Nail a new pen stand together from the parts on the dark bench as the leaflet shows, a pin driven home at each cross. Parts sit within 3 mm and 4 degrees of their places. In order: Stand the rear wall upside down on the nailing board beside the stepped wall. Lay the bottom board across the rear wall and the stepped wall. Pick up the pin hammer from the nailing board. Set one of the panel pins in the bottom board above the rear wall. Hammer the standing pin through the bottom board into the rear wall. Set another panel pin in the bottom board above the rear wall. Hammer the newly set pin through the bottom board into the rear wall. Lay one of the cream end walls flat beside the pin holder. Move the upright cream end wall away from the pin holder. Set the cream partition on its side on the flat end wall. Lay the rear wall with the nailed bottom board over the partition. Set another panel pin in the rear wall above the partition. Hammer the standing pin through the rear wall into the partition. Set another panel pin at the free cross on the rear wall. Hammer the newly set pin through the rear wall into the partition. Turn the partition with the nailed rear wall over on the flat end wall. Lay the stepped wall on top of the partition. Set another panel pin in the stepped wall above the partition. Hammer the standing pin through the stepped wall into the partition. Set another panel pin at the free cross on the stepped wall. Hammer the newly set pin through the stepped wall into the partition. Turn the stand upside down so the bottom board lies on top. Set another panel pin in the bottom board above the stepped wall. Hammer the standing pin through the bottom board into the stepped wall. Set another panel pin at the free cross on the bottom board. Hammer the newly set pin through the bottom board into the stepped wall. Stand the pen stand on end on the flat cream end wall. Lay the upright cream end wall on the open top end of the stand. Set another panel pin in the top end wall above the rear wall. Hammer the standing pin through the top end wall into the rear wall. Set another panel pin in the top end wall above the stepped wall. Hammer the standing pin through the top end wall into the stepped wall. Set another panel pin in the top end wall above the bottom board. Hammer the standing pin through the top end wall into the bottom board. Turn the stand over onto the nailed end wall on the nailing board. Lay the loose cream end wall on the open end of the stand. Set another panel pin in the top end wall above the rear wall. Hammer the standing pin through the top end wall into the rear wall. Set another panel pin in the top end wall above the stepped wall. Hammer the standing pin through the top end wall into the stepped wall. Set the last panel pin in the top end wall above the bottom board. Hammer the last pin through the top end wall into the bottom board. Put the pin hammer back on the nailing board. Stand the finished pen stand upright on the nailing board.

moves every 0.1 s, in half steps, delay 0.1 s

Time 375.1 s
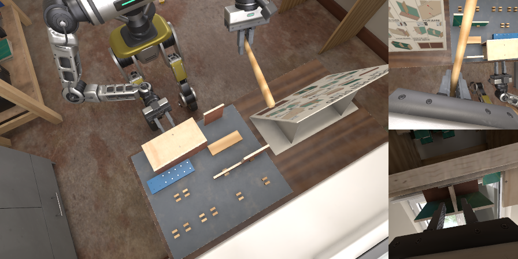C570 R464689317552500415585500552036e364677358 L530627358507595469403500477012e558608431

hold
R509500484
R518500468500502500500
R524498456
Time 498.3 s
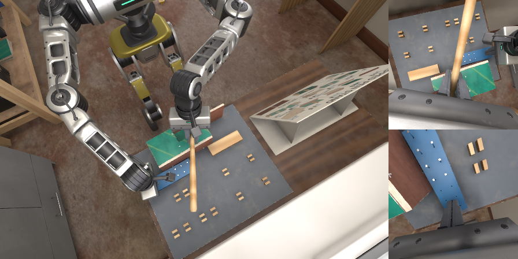C570 R452693265501600500532500405001e402623315 L490653295502594465400501498012e523614377

R500486500
hold
hold
R500500500
R500500500500502498500
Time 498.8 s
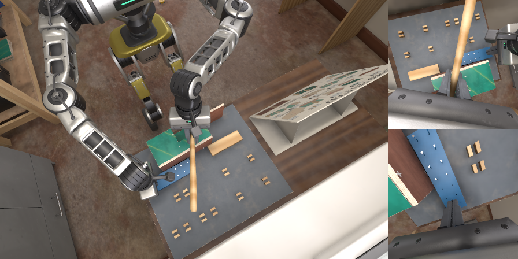C570 R452691265501600500532500405001e401622315 L490653295502594465400501498012e523614377

R500500500501504484500
R498498502503506467500
R496494503507510452500
R498492502507514442500
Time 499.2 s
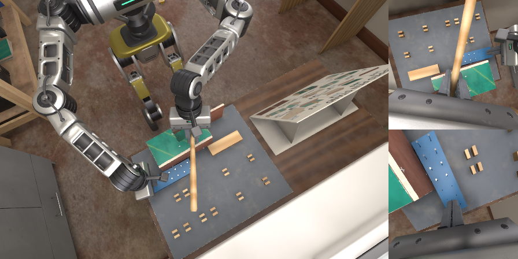C570 R452690266517599501528497404001e394622314 L490653295502594465400501498012e523614377

R496490503508514437500
R496488503508514437500
R496486503507514435500
R494486501507514435500
